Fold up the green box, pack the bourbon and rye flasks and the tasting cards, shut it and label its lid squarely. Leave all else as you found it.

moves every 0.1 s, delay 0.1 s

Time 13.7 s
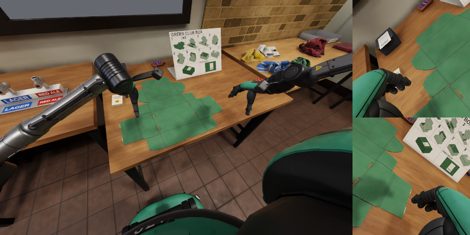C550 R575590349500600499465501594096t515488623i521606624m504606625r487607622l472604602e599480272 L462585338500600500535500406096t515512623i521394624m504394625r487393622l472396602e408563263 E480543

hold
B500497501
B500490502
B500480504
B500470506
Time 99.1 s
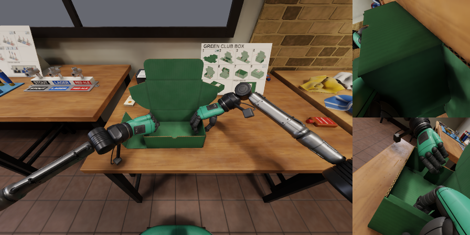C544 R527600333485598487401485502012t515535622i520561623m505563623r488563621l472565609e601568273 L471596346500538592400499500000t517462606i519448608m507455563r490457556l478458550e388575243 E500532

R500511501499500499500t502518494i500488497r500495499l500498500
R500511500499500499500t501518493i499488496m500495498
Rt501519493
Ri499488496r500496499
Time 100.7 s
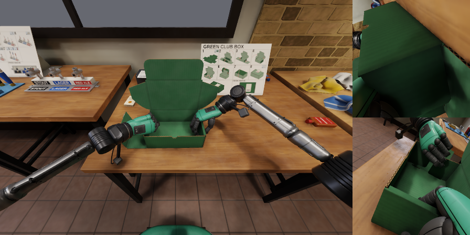C544 R527605334486597479401486502009t516535622i521557623m504562624r488559621l473561609e597569276 L470596346500538592400499500000t517462606i519448608m507455563r490457556l478458550e388575244 E500532

hold
R499517500491500500500
hold
Rt500506499
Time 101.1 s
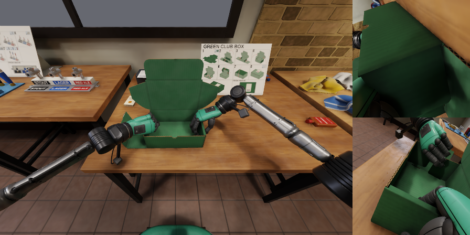C544 R527605334486597480401486502010t516534622i521558623m504562624r488559621l473561609e597569276 L470596346500538592400499500000t517462606i519448608m507455563r490457556l478458550e388575244 E500532

hold
R499514501492501499500t500504499i500502501m500502500r500501500l500501500 L499510502503500500500t502489493i503511492
R499509501496501498500t499494501i500511502m500510501r500511501l498509502 L498508502498500500500t500498499i500502499
R499504501500500498500t499479502i500523502m500520501r500518501l499517502e503497500 L497505502494500500500t500501500i500499500
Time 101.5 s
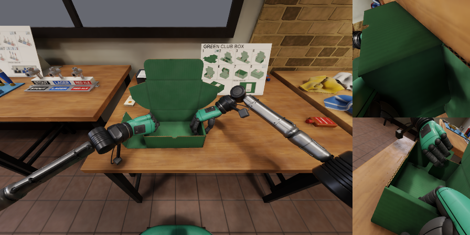C544 R527605334487597480401487502012t516534623i521560624m504563624r487560621l472562609e598569275 L470596346499540592400498500000t516462606i519448608m507455563r490457556l478458550e388575245 E500532

R499497500502499498500t499474501i500525501m500517501r500521501l501524500 L497501503493501500500t501502500i500498500
R499493500503500498500t499479500m500515500l500517498 L496496503492501500500t501503500i500498500
R498494500503500498500r500512499l501510498 L496493501491500500500t500503500i499497500
R498498499502500498500r500507499 L497494499489500500500t500507501i499491500m500501503r500501502l500502502
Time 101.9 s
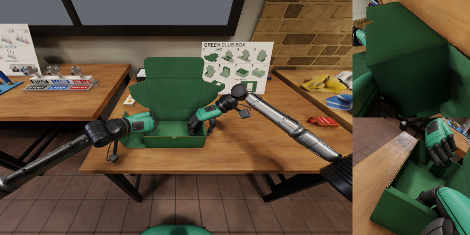C545 R527603333490599487400490501062t515508624i521586625m504585625r487582623l472586610e600566273 L469595345500552586400498501000t517465606i519446608m507455563r490457556l478458550e386569247 E500532

R497501500502500497500t500499500l501504499 L495498497484499499500t500511500i499487499m500501507r500501504l500501503
R497501501502500497500 L493501496480497499500t499514501i498484499m500502507r500503505l501502506
R497500501502500498500 L493502495479497499500t498512501i498487500m500500506r500501506l500500504
R497500500503500498500 L494502493480497499500t500506500i499492500m500500505l500500502
